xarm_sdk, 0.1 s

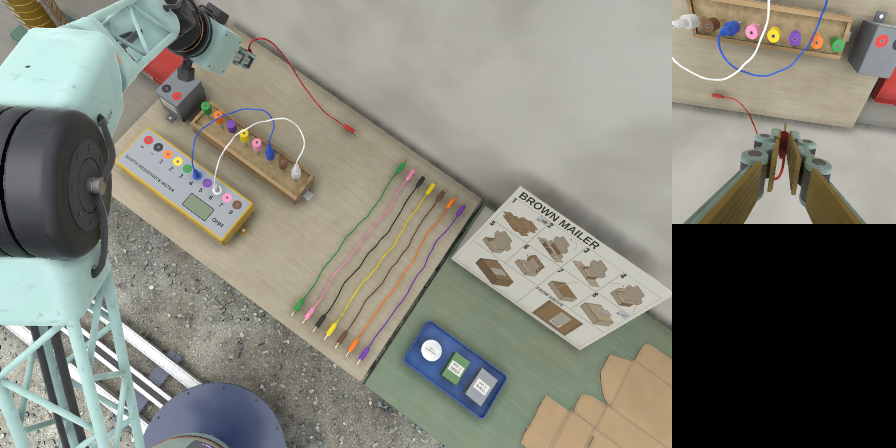R 873 474 318, 49 -1 -87, 0 100 -1, 11. Camera 419 0 1282, 26 8 -96, 58 -81 9
arm.set_servo_cartesian([873.3, 473.6, 318.3, -179.3, 29.5, -179.4])
arm.set_gripper_position(51)

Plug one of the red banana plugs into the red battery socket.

arm.set_servo_cartesian([855.7, 539.8, 311.7, -179.9, 35.9, -179.6])
arm.set_gripper_position(0)
